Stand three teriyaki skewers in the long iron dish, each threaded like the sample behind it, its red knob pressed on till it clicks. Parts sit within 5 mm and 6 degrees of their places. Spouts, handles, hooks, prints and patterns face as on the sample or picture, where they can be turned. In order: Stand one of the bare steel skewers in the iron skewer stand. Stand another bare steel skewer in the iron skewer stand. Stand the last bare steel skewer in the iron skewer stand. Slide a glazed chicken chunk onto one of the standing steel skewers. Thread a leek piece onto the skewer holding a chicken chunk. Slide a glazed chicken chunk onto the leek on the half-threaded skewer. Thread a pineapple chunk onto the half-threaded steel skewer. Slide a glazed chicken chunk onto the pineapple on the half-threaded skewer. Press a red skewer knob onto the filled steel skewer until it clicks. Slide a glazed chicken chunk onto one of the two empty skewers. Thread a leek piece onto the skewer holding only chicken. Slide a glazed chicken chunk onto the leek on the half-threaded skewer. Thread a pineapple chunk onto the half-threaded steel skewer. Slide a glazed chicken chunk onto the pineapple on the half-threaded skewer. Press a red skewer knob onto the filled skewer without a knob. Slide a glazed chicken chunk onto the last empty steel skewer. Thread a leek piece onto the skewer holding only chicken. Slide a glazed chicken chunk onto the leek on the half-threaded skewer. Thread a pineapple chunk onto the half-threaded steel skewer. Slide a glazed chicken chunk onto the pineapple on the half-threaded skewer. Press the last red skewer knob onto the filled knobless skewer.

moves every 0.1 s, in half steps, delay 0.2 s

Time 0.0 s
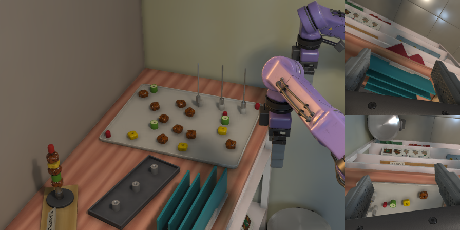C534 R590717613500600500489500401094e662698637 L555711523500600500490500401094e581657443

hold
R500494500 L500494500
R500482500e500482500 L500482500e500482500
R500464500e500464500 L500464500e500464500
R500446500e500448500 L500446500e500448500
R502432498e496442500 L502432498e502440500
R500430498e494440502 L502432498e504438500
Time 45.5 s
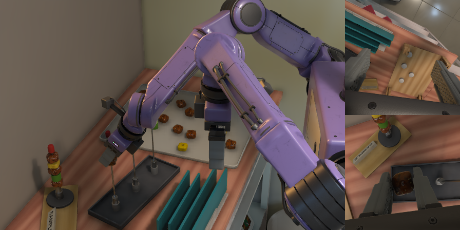C534 R450726539451584525546500589034e536639567 L517673477500600500490500401094e550637402

R500626502
R500610502
R502588500
R502558500
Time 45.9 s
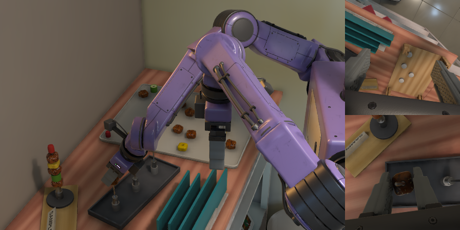C534 R449746539451584526546500589034e530650563 L516673477500600500490500401094e550637402

hold
hold
hold
hold
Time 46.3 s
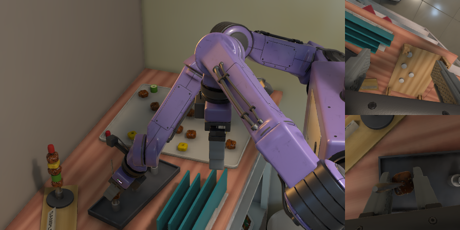C534 R450754539451584525546500589034e528654561 L516673477500600500490500401094e550637402

R500508502500500498519
hold
hold
hold
hold
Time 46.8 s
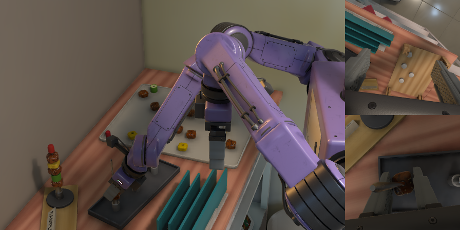C534 R450754539451584525546500589034e528654561 L517673477500600500490500401094e550637402

hold
R508492496
R520480489
R543462480500504500500
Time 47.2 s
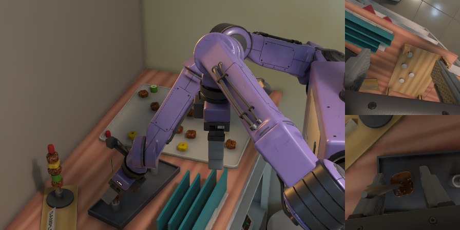C534 R449756539452584525546500589053e528654561 L516673477500600500490500401094e550637402

R565444471500510500500e535440487
R589432475500522500500e540430498
R608426492500532500500e550422504
R619432525500540500500e556418508
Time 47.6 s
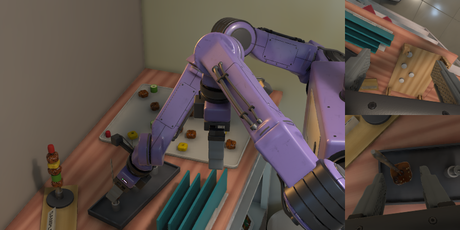C534 R455751536452584526547500588053e531649560 L516673477500600500490500401094e550637402

R620448561500546500500
R614466595500548498500
R605482616500548498500
R595492630502548498500
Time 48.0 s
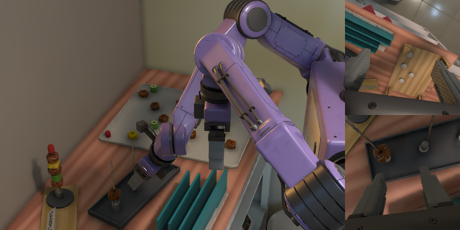C534 R472740538457584534563501578053e540636560 L516673477500600500490500401094e550637402

R583500639502548498500e536462539
R568504647502548498500e524474547
R550510652500548498500e512486553
R530516655500548498500
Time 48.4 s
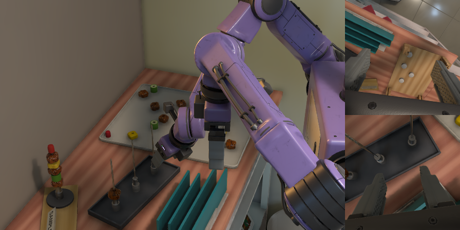C534 R487738557467584544580500560053e548627564 L516673477500600500490500401094e550637402

R510520655500548500500
R492524654500548500500
R474526649502548500500
R460530647502546500500
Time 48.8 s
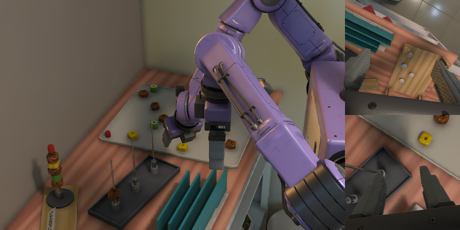C534 R493740580480584550593500537053e549626573 L516673477500600500490500401094e550637402

R450532642502546500500
R444534640502546500500
R441534638502544500500
R441538634500544500500
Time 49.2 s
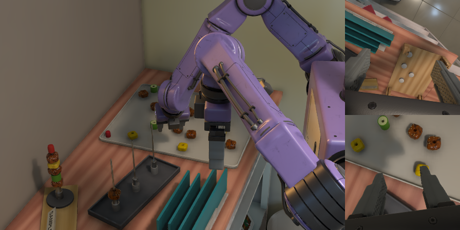C534 R488744603493584554599500512053e542632581 L516673477500600500490500401094e550637402

R443542630500542500500
R454546612500540500500
R470552589502534502500
R486546557502524502500
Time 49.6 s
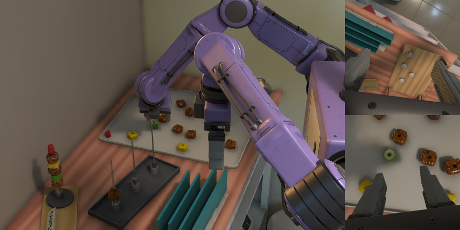C534 R479750624507584554599499488053e535645591 L516673477500600500490500401094e550637402

R495530530
hold
hold
R500502500500500500500
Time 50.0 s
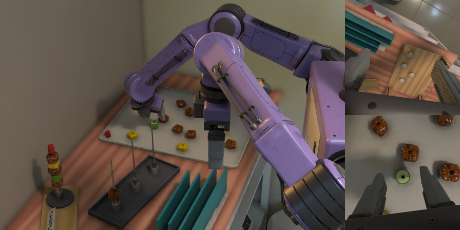C534 R475758636515584552596500472053e530657595 L516673477500600500490500401094e550637402

hold
hold
hold
R502518504500500500487
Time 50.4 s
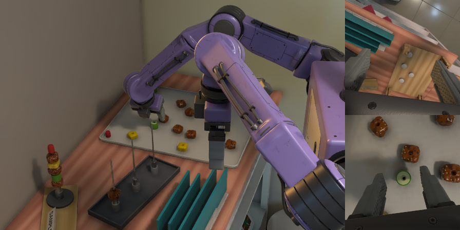C534 R475758636515584552596500472053e530658595 L516673477500600500490500401094e550637402

R502536510
R503548514
R501546514
R504534510
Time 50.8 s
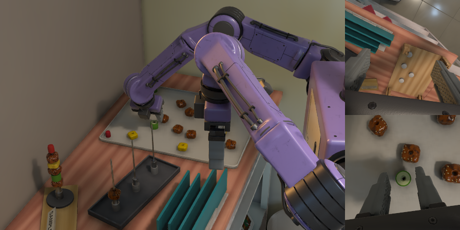C534 R475761637515584552596500472040e529662595 L516673477500600500490500401094e550637402

hold
hold
hold
hold
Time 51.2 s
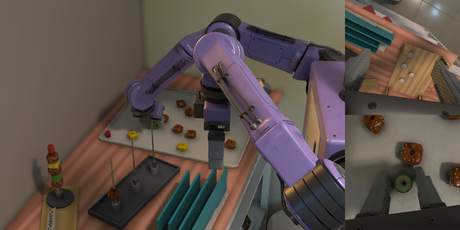C534 R475766638515584552596500472040e528664596 L516673477500600500490500401094e550637402

R500500500
R500500500500500500482
hold
hold
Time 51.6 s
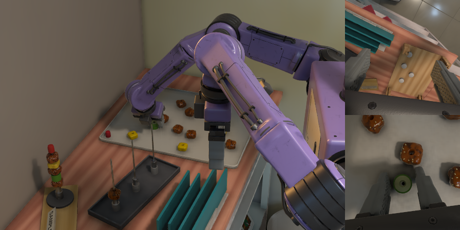C534 R475766638515584552596500472040e528664596 L516673477500600500490500401094e550637402

hold
R500496500500500500497e504498508
R500482500500498500500
R498464496500496500500
R493440478500486500500
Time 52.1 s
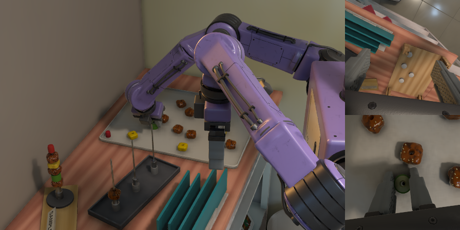C534 R475766638515584553596500472024e528664597 L516673477500600500490500401094e550637402

R488422457500474500500
R481414429500462500500
R476414407500456500500
R472418393500452500500
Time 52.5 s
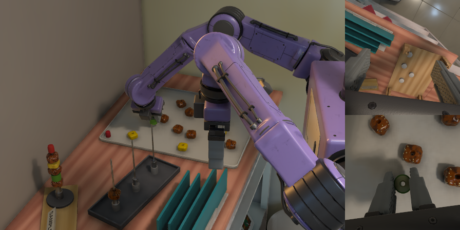C534 R474759636512584553598500478024e530658596 L516673477500600500490500401094e550637402

R470424387500452500500e530432461
R469428383500452500500e527442463
R469430381500452498500
R469432379500452498500
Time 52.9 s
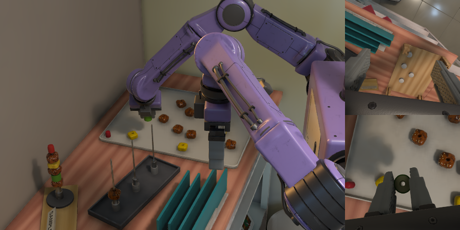C534 R470744618496584555600500506024e536642588 L516673477500600500490500401094e550637402

R469434379500452500500
R469436377500452500500
R469438375500452500500
R467440375500450500500e517478479
